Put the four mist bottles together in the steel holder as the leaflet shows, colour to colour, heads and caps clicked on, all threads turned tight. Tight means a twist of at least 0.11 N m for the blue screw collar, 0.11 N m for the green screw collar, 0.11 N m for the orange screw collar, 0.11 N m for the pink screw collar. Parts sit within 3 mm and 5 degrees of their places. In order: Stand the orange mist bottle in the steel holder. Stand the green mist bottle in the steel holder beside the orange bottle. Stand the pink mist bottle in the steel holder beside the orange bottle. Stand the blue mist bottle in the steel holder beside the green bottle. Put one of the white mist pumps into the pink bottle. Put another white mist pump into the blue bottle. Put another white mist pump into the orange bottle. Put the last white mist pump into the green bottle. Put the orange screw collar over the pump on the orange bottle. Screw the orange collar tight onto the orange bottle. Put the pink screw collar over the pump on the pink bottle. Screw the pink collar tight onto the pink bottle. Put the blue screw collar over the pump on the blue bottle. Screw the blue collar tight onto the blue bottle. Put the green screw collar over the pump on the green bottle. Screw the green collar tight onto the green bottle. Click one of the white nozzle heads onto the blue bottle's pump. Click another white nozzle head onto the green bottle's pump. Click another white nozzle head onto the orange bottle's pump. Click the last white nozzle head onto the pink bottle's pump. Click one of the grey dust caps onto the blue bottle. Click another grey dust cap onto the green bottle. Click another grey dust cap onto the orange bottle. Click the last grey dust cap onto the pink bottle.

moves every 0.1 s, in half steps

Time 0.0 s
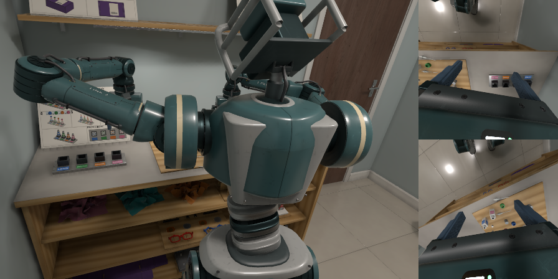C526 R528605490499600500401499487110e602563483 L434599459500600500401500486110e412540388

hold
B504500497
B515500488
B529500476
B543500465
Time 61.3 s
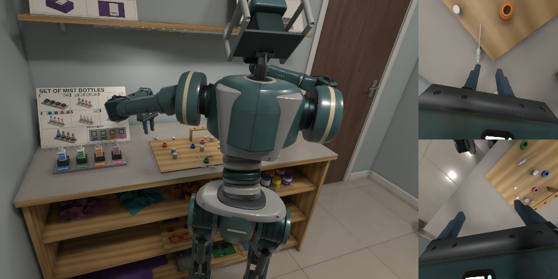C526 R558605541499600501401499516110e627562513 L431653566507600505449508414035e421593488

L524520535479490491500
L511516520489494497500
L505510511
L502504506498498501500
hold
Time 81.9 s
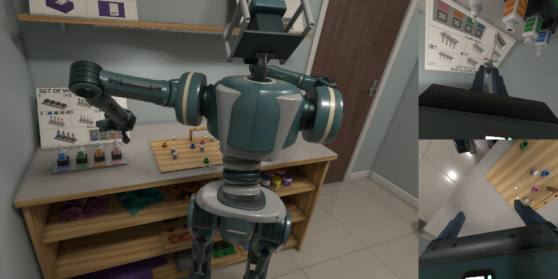C526 R558605541499600500401499517110e627563513 L387621510427536558438500422017e420548425

L500506500
hold
hold
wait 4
L497498495503500505500
L493498489509500512500
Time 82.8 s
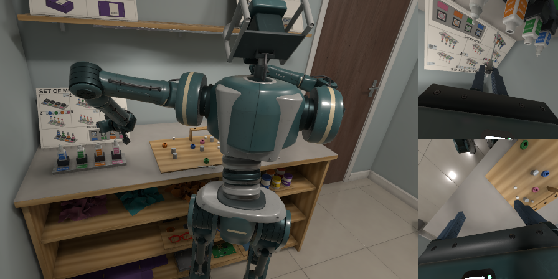C526 R558605541499600500401499517110e627563513 L387621510426534558438500421017e420549425

L490498484513500519500
L489498482516500523500
L492500484516500521500
L494502487513500517500
L496506491507500513500
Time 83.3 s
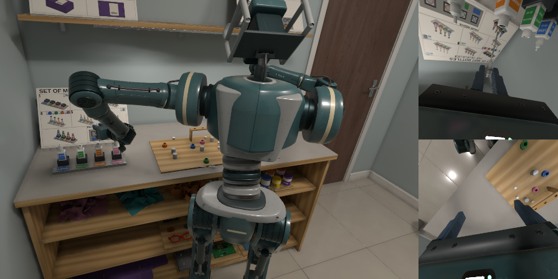C526 R558605541499600500401499516110e627563513 L385621505422513561438498421017e419556425

L497510495504500507500
L495512497
L494510502
L492510502
L492510502
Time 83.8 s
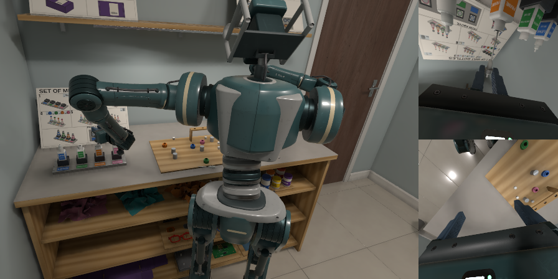C526 R558605541499600500401499516110e627563513 L384623505422509561438498421017e417558427

L494508502
L498506501
L500506500
hold
hold
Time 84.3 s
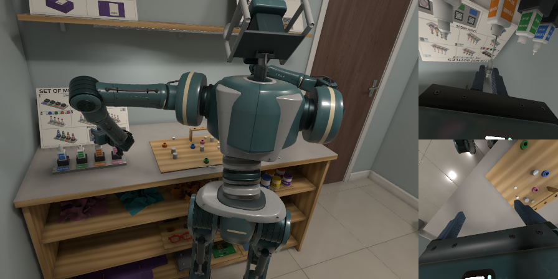C526 R558605541499600500401499516110e627563513 L383625505422509561438498421017e417559428

hold
L500512500
L500526500
L502538499
L501546498
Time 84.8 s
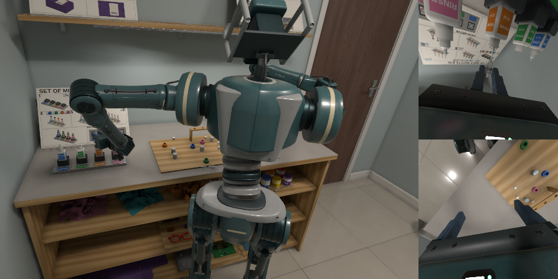C526 R558605541499600500401499516110e627563513 L384631505422509562438498422017e415562431

L501546498e479512568
L500540500e475496600
L500530500e481492594
L499522498e490500565
L499514498e496506532
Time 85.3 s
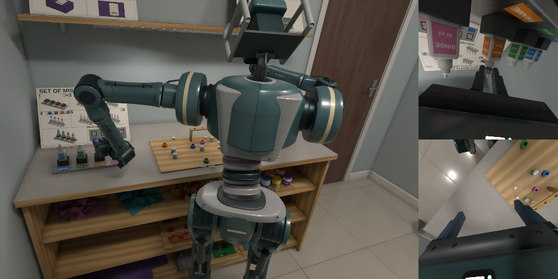C526 R558605541499600500401499516110e627563513 L384639505422509562438498422017e411563450

L500508500e498504517
hold
hold
hold
L500502500500500500514
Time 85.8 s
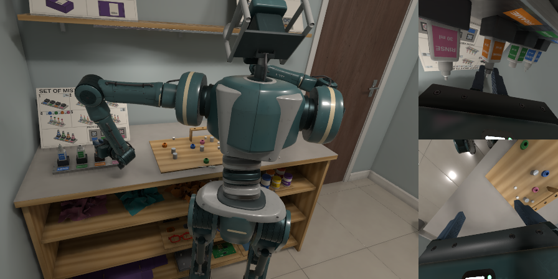C526 R558605541499600500401499516110e627563513 L384640505422509562438498422017e410564452

hold
hold
hold
L500494500499500498504
L502470499e504474476
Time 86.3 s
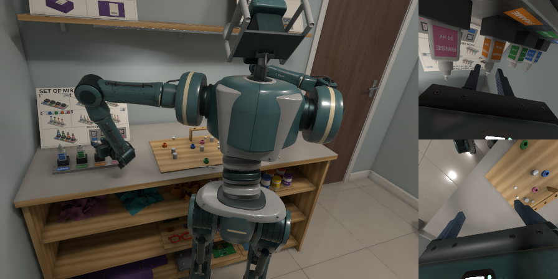C526 R558605541499600500401499517110e627563513 L384639505422509562438498422035e410564452

L507446504498500501500e507456463
L531446523490500503500e507466465
L555462543480502503500e504482484
L568486552466506505500e500498508
L572504551455508508500
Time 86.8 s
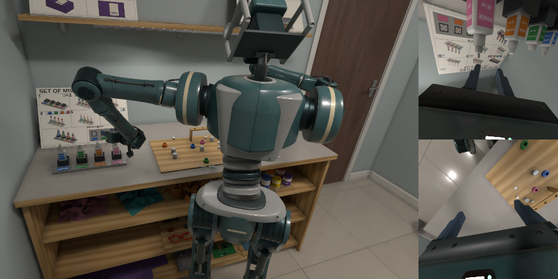C526 R558605541499600500401499517110e627563513 L395630514423519560437482425035e412557447

L572514551451510509500
L571518550450512507500
L569518550450514507500
L571518550450516507500
L572518551450518505500
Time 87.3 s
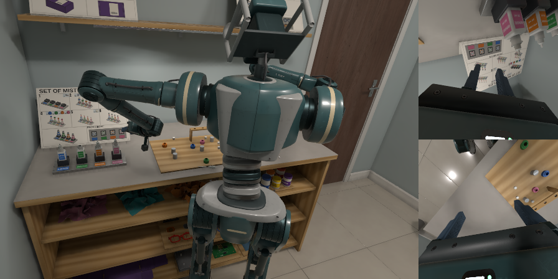C526 R558605541499600500401499516110e627563513 L414634527428541555431448449035e410562458

L573518551450518505500
L573516549450522505500
L574516547452524505500
L580518537451526503500
L587520525453528502500
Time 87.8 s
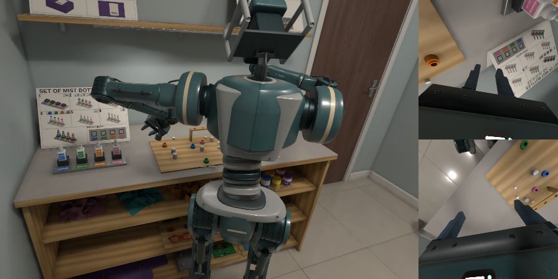C526 R558605541499600500401499516110e627563513 L434639539437562546427432491035e412570476

L590518505452530500500
L592518486452532500500
L591518470454534498500
L591518460456536497500e522512550
L591518451455538495500e524504554
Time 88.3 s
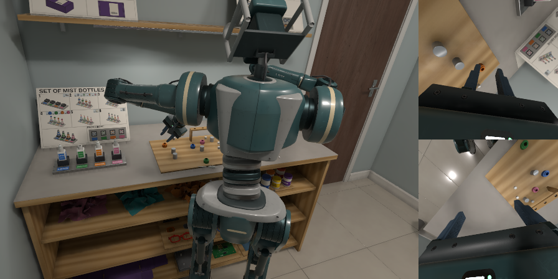C526 R558605541499600500401499516110e627563513 L458644533450580533431440541035e417575491

L588518450457540493500
L590518449459542492500
L592518449460544490500
L594516448462546487500
L596516448461546485500
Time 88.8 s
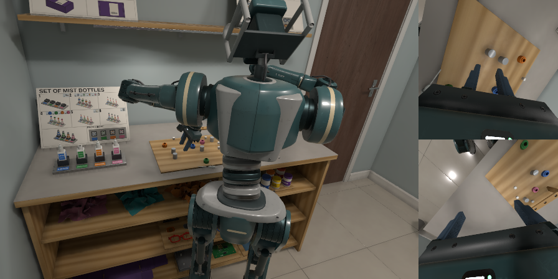C526 R558605541499600500401499516110e627563513 L483648520469593517453469582035e426578505

L595516446463548485500e549514553
L596514448466550482500
L598510447470548481500
L598510449474544480500
L589514460484528488500
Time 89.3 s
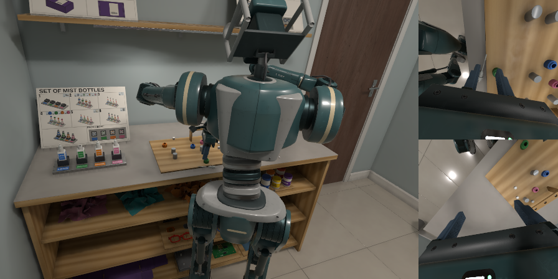C526 R558605541499600500401499516110e627563513 L509651507487599500490499599035e441584518

L578520473
L557522495498500499500
L536522509
L518516512e517502508
L508510508
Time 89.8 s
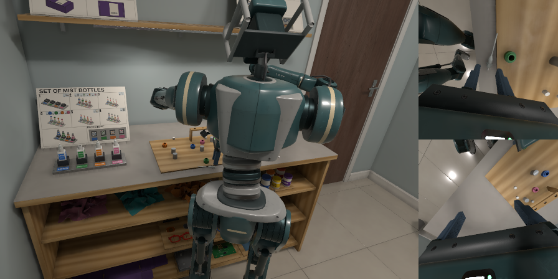C526 R558605541499600500401499516110e627563513 L520657506488599498491500600035e454590525

hold
hold
hold
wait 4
L498520501
L496538501502502499494
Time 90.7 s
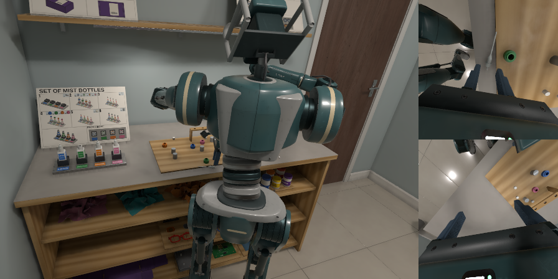C526 R558605541499600500401499516110e627563513 L520658507488599499491500600035e454590525

L494542500
L496532499499500498500
L498518499
L500510500500500500485
hold
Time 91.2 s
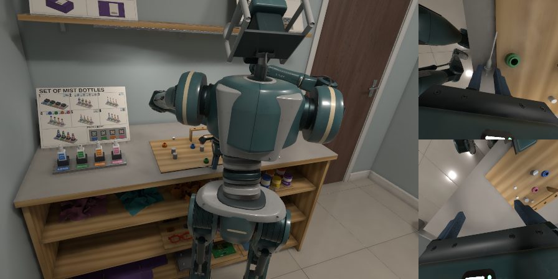C526 R558605541499600501401499516110e627563513 L519664508489599501492498600021e453593523

hold
L498510492
hold
hold
hold
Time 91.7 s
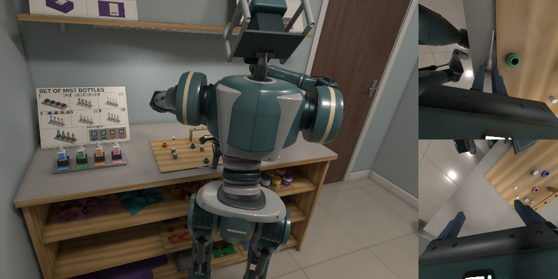C526 R558605541499600500401499517110e627563513 L519664507489599501492499600016e454593523

L492486492
L488464487496500499500
L493446487490500492500
L497444488482500488500
L502446491477500483500
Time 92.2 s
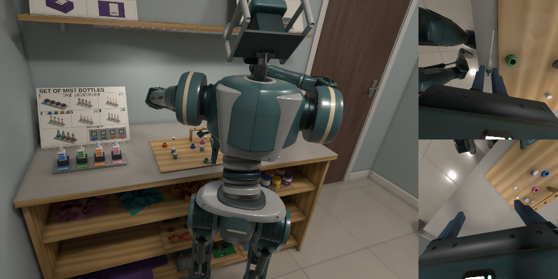C526 R558605541499600500401499516110e627563513 L518655504494600493492506600016e448588522

L502448493475500482500
L504446493474500480500
L506448492474500480500
L505450495476500481500
L503458495479500485500
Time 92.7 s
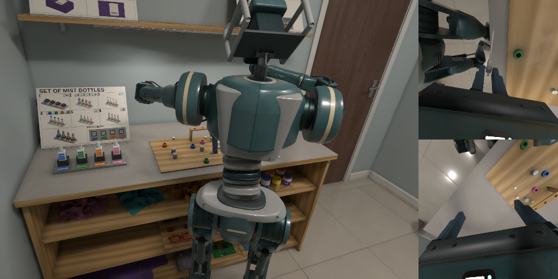C526 R558605541499600500401499516110e627563513 L519641503511595471495529596016e438582516

L503474497487500489500
hold
L500500500498500501500
hold
hold
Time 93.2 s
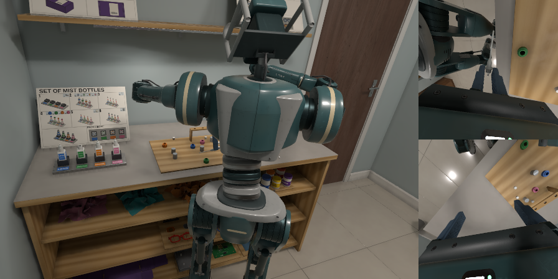C526 R558605541499600500401499517110e627563513 L519638502515593466497535593016e436581515

L499500502
L490500525507500502500
L468494583520498505500
L432480648532494510500e467458478
L393458690540492516500
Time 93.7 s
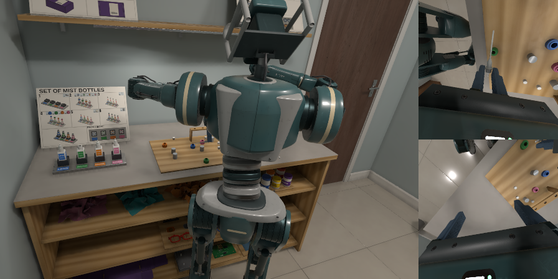C526 R558605541499600500401499516110e627563513 L509635524511598481493520598016e432577513

L372438681538490519500
L376434642532490518500
L412452583520494513500
L459478534
L490496509
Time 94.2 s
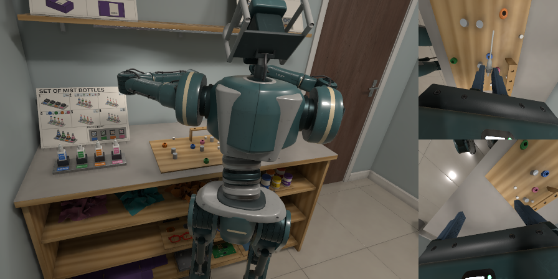C526 R558605541499600500401499516110e627563513 L487623549501600500486500599016e425569505

hold
hold
hold
hold
L500484500
L500468500
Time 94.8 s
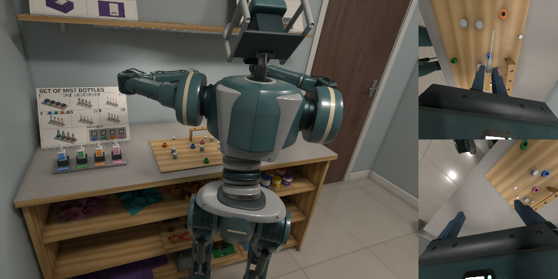C526 R558605541499600500401499516110e627563513 L486621549500600500486500599016e425569505

L500462500
L500468500
L500482500
L500494500
hold
hold
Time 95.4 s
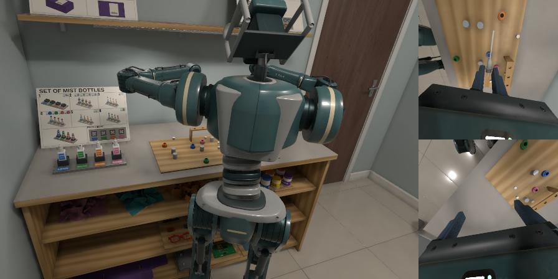C526 R558605541499600500401499516110e627563513 L487616549500600500486500599016e425567505

L500502500
L500518500
L500542500
L498546501
L498528501
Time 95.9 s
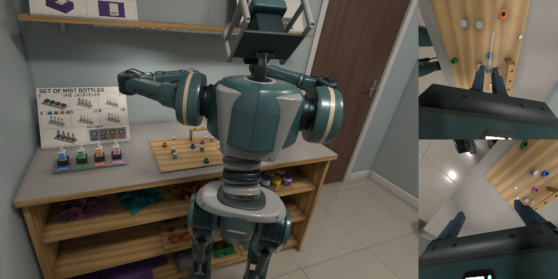C526 R558605541499600500401499516110e627563513 L486623549500600500486500599016e425570505

hold
hold
hold
L500484500
L500468500e501484502
L502462499
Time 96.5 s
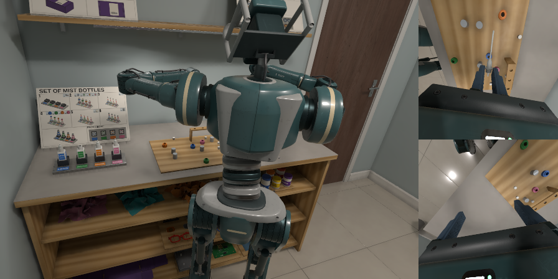C526 R558605541499600500401499516110e627563513 L486620549500600500486500599016e425568505

L500468500
L500482500
hold
hold
L500502500
L500518500
